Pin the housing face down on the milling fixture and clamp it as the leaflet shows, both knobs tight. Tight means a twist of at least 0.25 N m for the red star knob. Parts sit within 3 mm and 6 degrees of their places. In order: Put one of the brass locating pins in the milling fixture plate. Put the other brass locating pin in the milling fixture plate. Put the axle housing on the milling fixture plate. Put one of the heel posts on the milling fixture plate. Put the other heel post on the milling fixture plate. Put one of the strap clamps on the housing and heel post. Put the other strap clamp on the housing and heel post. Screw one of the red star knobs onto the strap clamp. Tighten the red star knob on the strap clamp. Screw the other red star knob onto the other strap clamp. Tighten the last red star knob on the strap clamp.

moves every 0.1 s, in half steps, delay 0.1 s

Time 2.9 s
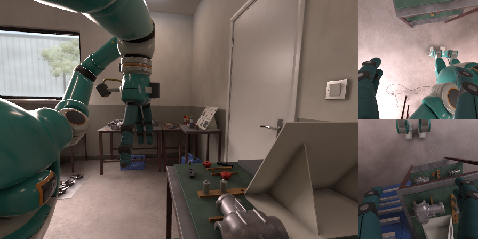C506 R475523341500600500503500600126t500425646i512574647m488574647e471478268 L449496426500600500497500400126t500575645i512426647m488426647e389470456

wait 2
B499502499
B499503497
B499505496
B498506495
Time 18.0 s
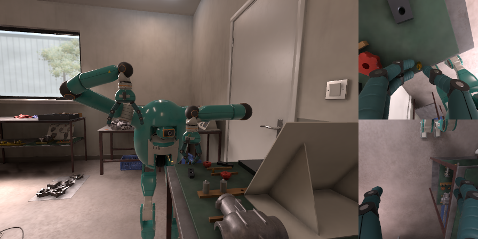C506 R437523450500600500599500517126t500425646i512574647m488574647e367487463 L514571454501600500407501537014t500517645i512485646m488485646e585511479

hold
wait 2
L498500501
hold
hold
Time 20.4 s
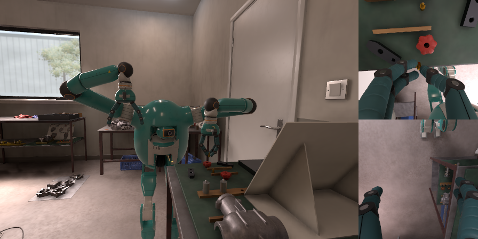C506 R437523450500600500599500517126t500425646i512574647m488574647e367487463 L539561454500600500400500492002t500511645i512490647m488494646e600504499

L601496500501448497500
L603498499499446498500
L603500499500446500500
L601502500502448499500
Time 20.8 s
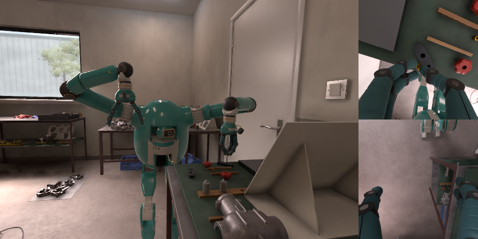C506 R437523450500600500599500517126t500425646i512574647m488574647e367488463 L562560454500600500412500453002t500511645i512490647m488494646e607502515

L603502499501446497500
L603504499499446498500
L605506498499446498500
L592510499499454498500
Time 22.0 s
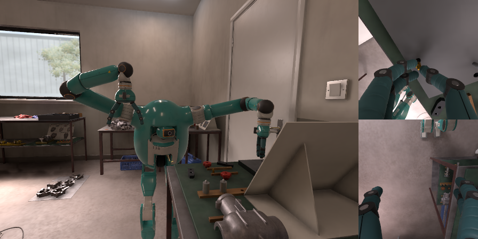C506 R437523450500600500599500517126t500425646i512574647m488574647e367487463 L601563454500600500463500407002t500511645i512490647m488494646e610501530

L503516501
L501508502
hold
Lt500499500m500501500
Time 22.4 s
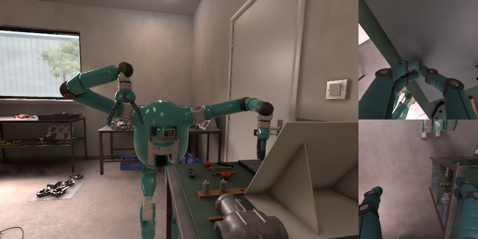C506 R437523450500600500599500517126t500425646i512574647m488574647e367487463 L602565455500600498463498407000t500509645i512493646m488494646e610501531

Li500501500
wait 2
Lt500502500i500498500m500498500
Lt500506500i500493500m500493500
L500502500t500508501i500491501m500490501
L500500500i500492501
L500492500
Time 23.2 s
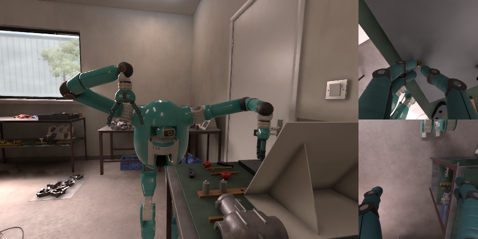C506 R437523450500600500599500517126t500425646i512574647m488574647e367487463 L602566454500600498463498407009t500514645i512488646m488488646e610501531

L499484498
L500474500t500501500m500499500
L500468500
L500474500
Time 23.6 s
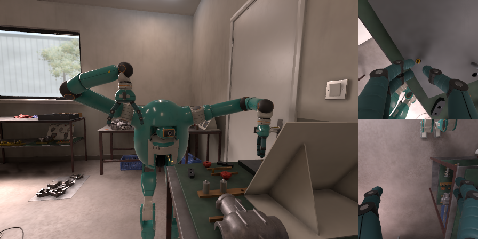C506 R437523450500600500599500517126t500425646i512574647m488574647e367487463 L602561454500600498463498407014t500516646i512485647m488485647e610501531

L500484500
L500492500
hold
hold
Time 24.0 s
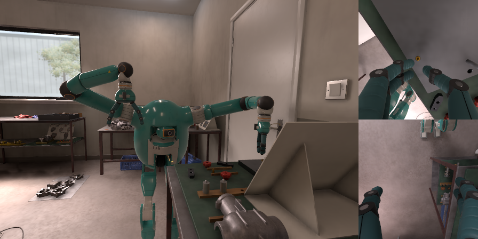C506 R437523450500600500599500517126t500425646i512574647m488574647e367487463 L602558454500600498463498407015t500517646i512485647m488485647e610500531

L479492491500510500500
L454484482500520500500e496498474
L428488473500530500500e493500457
L408496466502538499500e490502444
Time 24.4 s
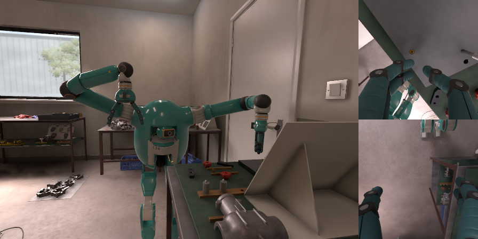C506 R437523450500600500599500517126t500425646i512574647m488574647e367488463 L595556452500600498454498411015t500517646i512485647m488485647e609500528

L401502465502542499500
L401504463501542502500
L399508464501542502500
L399510464500542500500
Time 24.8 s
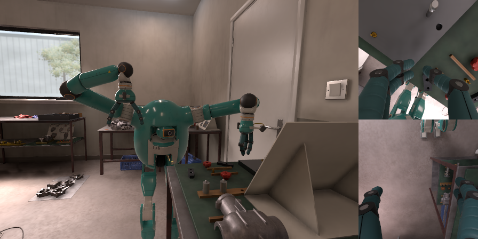C506 R437523450500600500599500517126t500425646i512574647m488574647e367487463 L574556444500600500429499430015t500517646i512485647m488485647e607501515

L401510463500542500500
L402514462500542500500
L402518462500542500500e453510422
L405520463500540500500
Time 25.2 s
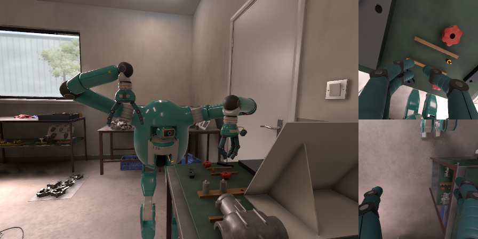C506 R437523450500600500599500517126t500425646i512574647m488574647e367487463 L552559435500600500410500456015t500517646i512485647m488485647e599505497

L423522471500532500500
L447522481498522501500
L475514491498512501500
L493506499
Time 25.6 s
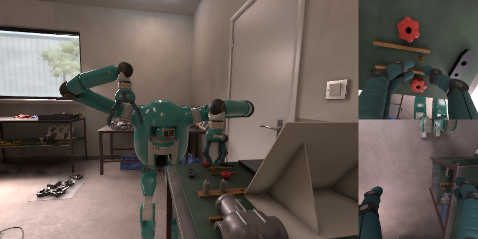C506 R437523450500600500599500517126t500425646i512574647m488574647e367488463 L537563430501600500403501477015t500517646i512485647m488485647e590508484

hold
hold
L499516498
L497532497
L498534496
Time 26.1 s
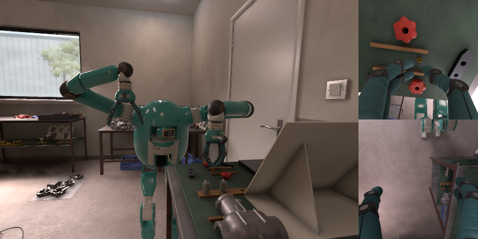C506 R437523450500600500599500517126t500425646i512574647m488574647e367488463 L537565430501600500403501477015t500517646i512485647m488485647e590509483

L499524498
L500516500
L500510500
L500506500
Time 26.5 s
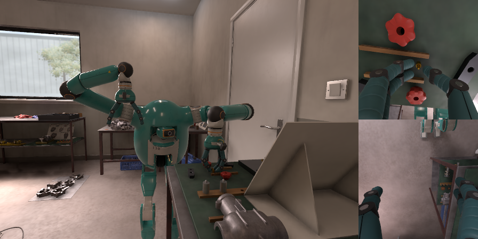C506 R437523450500600500599500517126t500425646i512574647m488574647e367488463 L536571429501600500403501477015t500517646i512485647m488485647e589512483

hold
hold
hold
Lt500495500i500506500m500506500
hold
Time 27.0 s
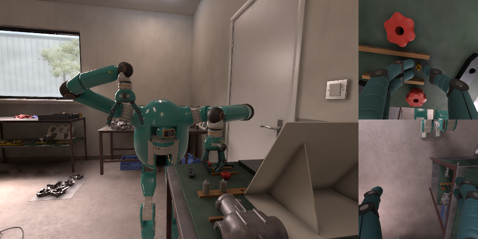C506 R437523450500600500599500517126t500425646i512574647m488574647e367488463 L536572429501600500403501477015t500517646i512485647m488485647e590512483

Lt500495500i500506500m500506500
Lt500495500i500506500m500506500
Lt500497500i500502500m500506500
Lt500497499i500503499m500502499
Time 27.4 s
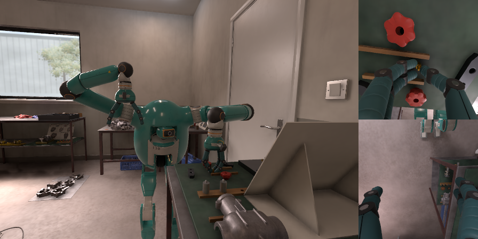C506 R437523450500600500599500517126t500425646i512574647m488574647e367488463 L536571429501600500403501477003t500511646i512490648m488492647e590512483

L506488500500496500500i500504497
L514468498500488500500t500495498i500507498m500502499
L533452495500472500500
L559444491503450501500i500506499
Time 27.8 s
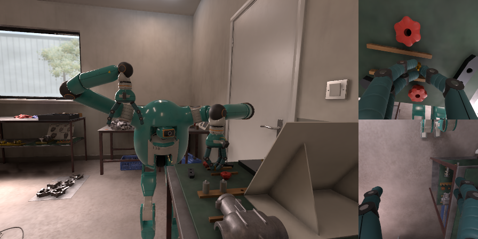C506 R437523450500600500599500517126t500425646i512574647m488574647e367488463 L538567429501600500404500471001t500511646i512490648m488494646e590511484

L582448490503434501500
L591454489502424499500
L594462487501422497500e519474531
L597468488500420500500
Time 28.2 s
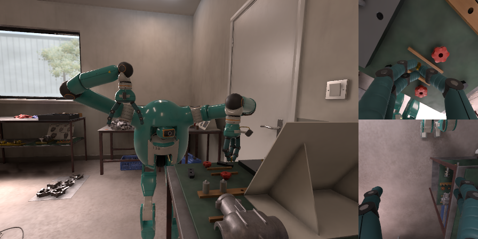C506 R437523450500600500599500517126t500425646i512574647m488574647e367488463 L556556427500600501431501427000t500510646i512490648m488496646e595506490

L599472488500418500500
L601478487502418499500
L602480486502418499500
L602484486501416497500
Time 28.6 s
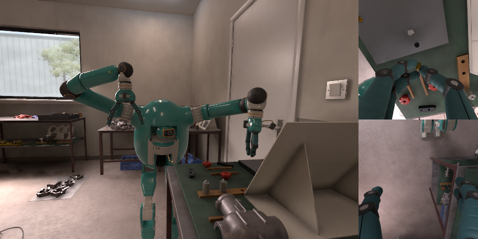C506 R437523450500600500599500517126t500425646i512574647m488574647e367487463 L578550424499600501486501401000t500510646i512490648m488496646e598502496

L603490488501414497500
L601496487500416500500
L601504487500416500500
L602512486502416499500
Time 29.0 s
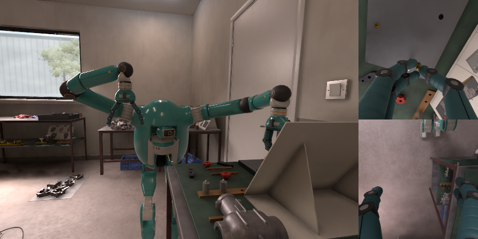C506 R437523450500600500599500517126t500425646i512574647m488574647e367487463 L600548422499600500549501413000t500510646i512490648m488496646e598502496

L599526488501420497500
L591544489501426497500
L570556491499444498500
L538558493499468498500
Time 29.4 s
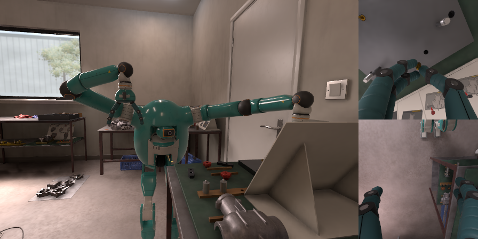C506 R437523450500600500599500517126t500425646i512574647m488574647e367487463 L621555420499600500589501454000t500510646i512490648m488496646e594506490

L516542496499486498500
L506520498
Lt500497499i500507497
hold
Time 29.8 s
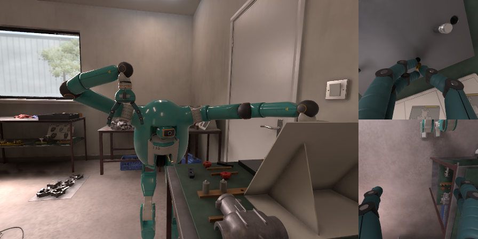C506 R437523450500600500599500517126t500425646i512574647m488574647e367487463 L624563419499600500593501463000t500510646i512490648m488496646e593510487

hold
L503510503508500503500
L503516507513500505500
L498514505509502505500
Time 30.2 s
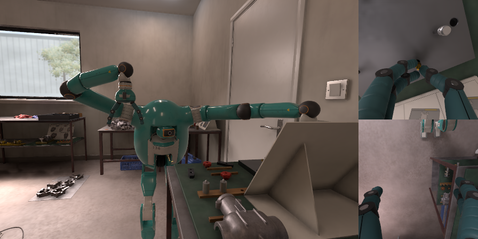C506 R437523451500600500599500517126t500425646i512574647m488574647e367487463 L625564420498600504593503463000t500510646i512491648m488496646e591511484

L498508501
L500504500
hold
hold
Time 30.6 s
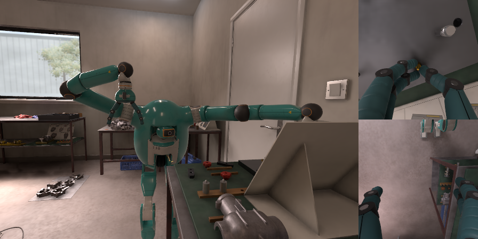C506 R437523450500600500599500517126t500425646i512574647m488574647e367487463 L625565420496600506593506463000t500510646i512491648m488496646e586513479

hold
hold
L497502499
L497504499
L499504498
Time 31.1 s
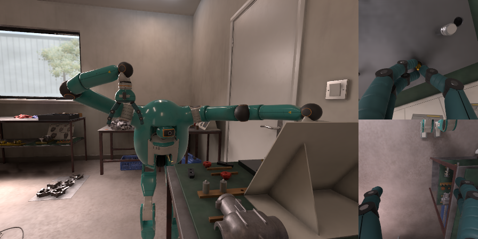C506 R437523450500600500599500517126t500425646i512574647m488574647e367487463 L624566420496600506593506463000t500510646i512491648m488496646e586513479

hold
hold
Lt500498499i500505498
Lt500499500i500502499
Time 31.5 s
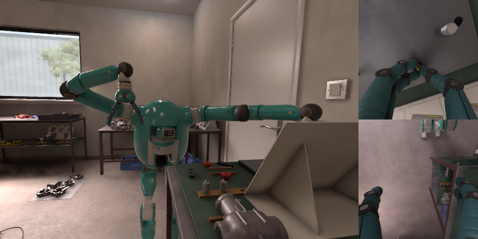C506 R437523450500600500599500517126t500425646i512574647m488574647e367487463 L624566420496600506593506463000t500510646i512491648m488496646e585513479

Lt500501500i500499500m500499500
Lt500503500i500498500m500497500
L500496500t500504500i500497500m500496500
L500486500t500505500i500496499m500495500
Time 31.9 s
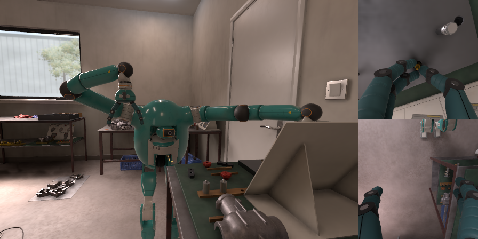C506 R437523450500600500599500517126t500425646i512574647m488574647e367487463 L624566420496600506593506463002t500511645i512488648m488495646e585513479

L500474500t500506500i500494499m500491500
L498468501t500503500i500496499m500492501
L499474503i500498499
L499484503
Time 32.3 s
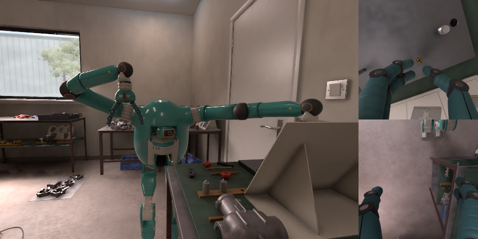C506 R437523450500600500599500517126t500425646i512574647m488574647e367487463 L624560420496600506593506463014t500517646i512484647m488487646e583511477

L501492502i500501500
Li500501500
hold
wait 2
L496474502500498500500t500504500i500496500m500496500
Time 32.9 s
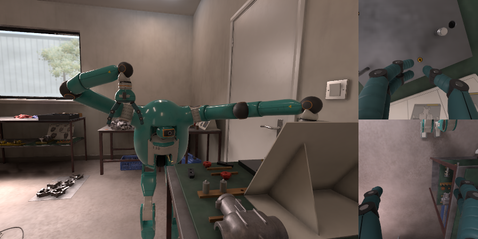C506 R437523450500600500599500517126t500425646i512574647m488574647e367487463 L624559420496600506593506463015t500517646i512484647m488485647e583510477

L493450503t500512500i500488500m500487500
L486444508500498500500t500520500i500480500m500479500
L480454515501496502500t500525500i500475500m500474500e548464558
L477458522501494502500t500527500i500472500m500472500
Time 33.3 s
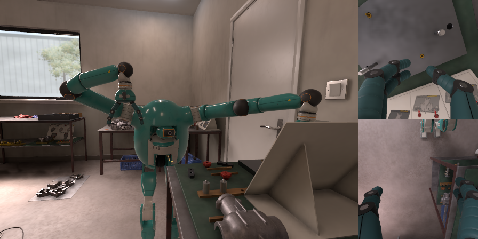C506 R437523450500600500599500517126t500425646i512574647m488574647e367487463 L622550421497600506593505464035t500527646i512475647m488475647e585505480

L471458525501494502500t500528500i500471500m500472500
L456454531501492502500t500528499i500473499m500472499
L442452543501488502500t500521500i500480500m500480500
L432460556501486502500i500487499m500487499
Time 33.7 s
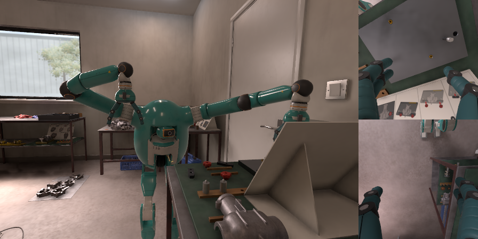C506 R437523450500600500599500517126t500425646i512574647m488574647e367487463 L616541426496600506595506469102t500560646i512441648m488441648e595498493

L424468562501484502500t500505500i500491499m500492499
L428482557503486501500t500505499
L443496545503488501500t500503499m500497500
L467504524
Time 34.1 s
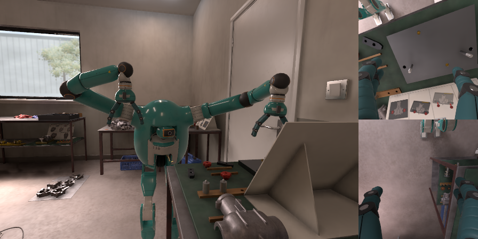C506 R437523450500600500599500517126t500425646i512574647m488574647e367487463 L600534438496600505598505479126t500573646i512426646m488427646e602494509

L486504508
L498502501
hold
hold
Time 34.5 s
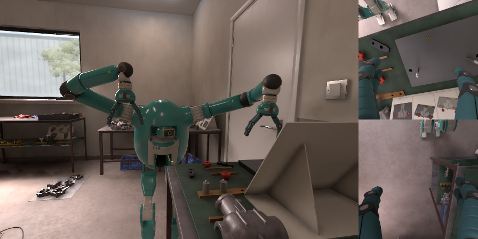C506 R437523450500600500599500517126t500425646i512574647m488574647e367487463 L596535442496600505598505482126t500575645i512425646m488426647e604494512

B501500495
B503501484
L499500498 B506501470
B509502457
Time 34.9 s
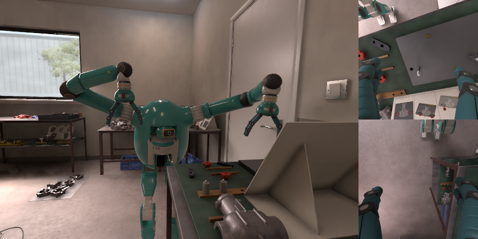C506 R435523451500600500599500515126t500425646i512574647m488574647e365487465 L594535439495600505598506480126t500575645i512425646m488426647e603494509

B511502445
B512502436
B513503431
B514503428
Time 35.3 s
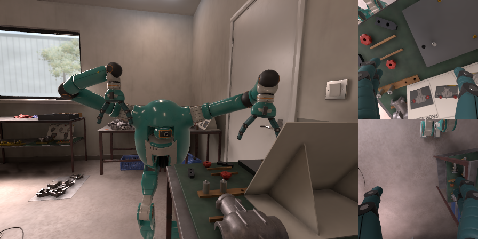C506 R421523453500600500600500499126t500425646i512574647m488574647e354487478 L577535416496600506594506465126t500575645i512425646m488426647e596494484

B514503428
B513502431
B512502438
B511502447
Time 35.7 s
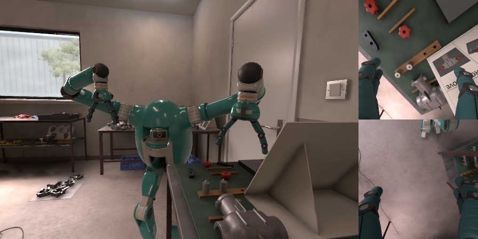C506 R404523460500600500597500478126t500425646i512574647m488574647e344487499 L547535390498600507584506446126t500575645i512425646m488426647e581494452

B508502457
B505501471
B503501485
hold
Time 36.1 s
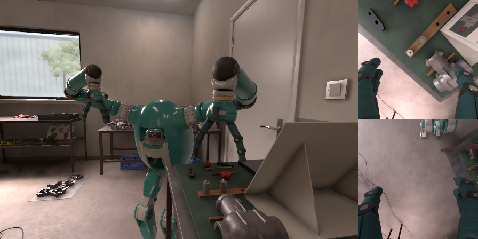C506 R393523466500600500594500465126t500425646i512574647m488574647e339487513 L526535378499600507576506435126t500575645i512425646m488426647e568494435

hold
hold
hold
hold
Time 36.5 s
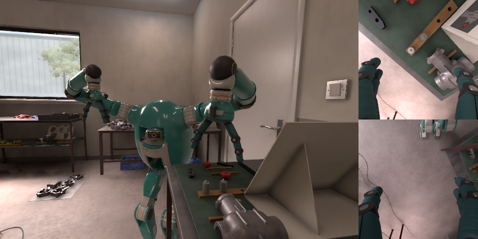C506 R393523466500600500593500464126t500425646i512574647m488574647e339487513 L526535377499600507575506435126t500575645i512425646m488426647e568494434

hold
hold
L505496481500476500500
L509496459497450499500
L514512438497426497500
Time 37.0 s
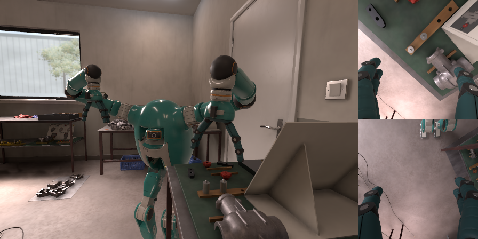C506 R393523467500600500593500464126t500425646i512574647m488574647e339487513 L526534376498600507580506440126t500575645i512425646m488426647e567494433

L519532421498404496500
L521546414498394496500
L522556416498396494500
L520566418498400494500
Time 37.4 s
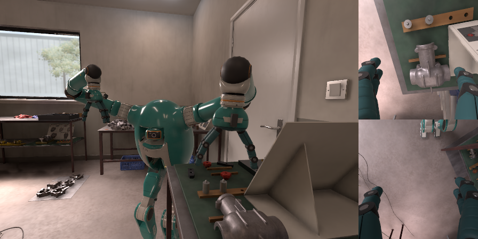C506 R393523466500600500593500464126t500425646i512574647m488574647e339487513 L530540360497600503600503502126t500575645i512425646m488426647e559497427

L517572426498410494500
L513568447498436496500
L507556469498464496500
L503532486497484499500
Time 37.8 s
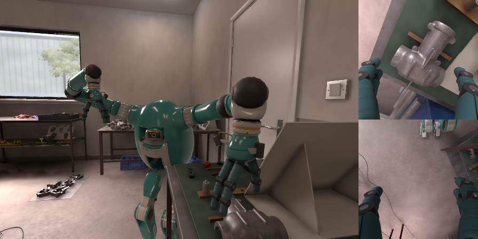C506 R393523466500600500593500464126t500425646i512574647m488574647e339487513 L533554345499600501578500562126t500575645i512425646m488426647e545504419

hold
hold
L500500500
Lt500503499i500497499m500497499
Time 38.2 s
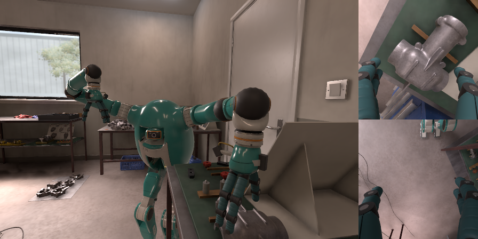C506 R393523467500600500593500464126t500425646i512574647m488574647e339487513 L534558343500600500574500567126t500575645i512425646m488426647e544506418

hold
Li500497499
Lt500503498i500497498
Li500497498m500499499
Lt500502499
Lt500501500i500499500
